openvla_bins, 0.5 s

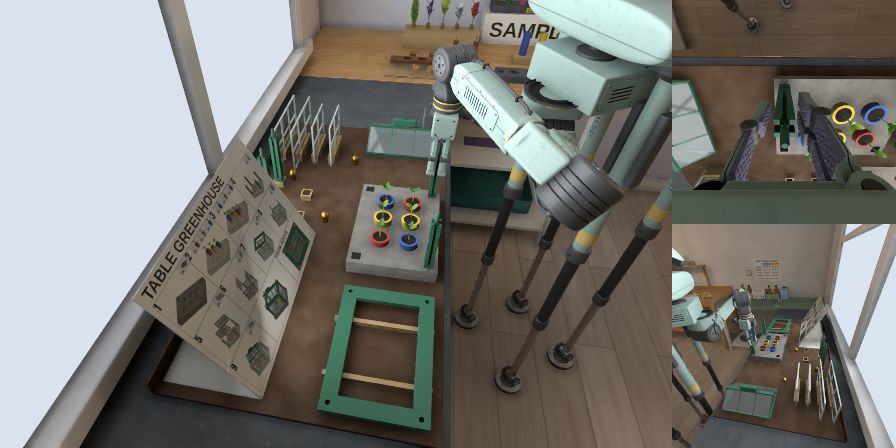R 245 -148 1019, 2 72 69, -19 68 -70, 35. Base. Camera 750, -2 -72 -69

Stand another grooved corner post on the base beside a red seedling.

128 118 118 128 128 128 76 128 128 128
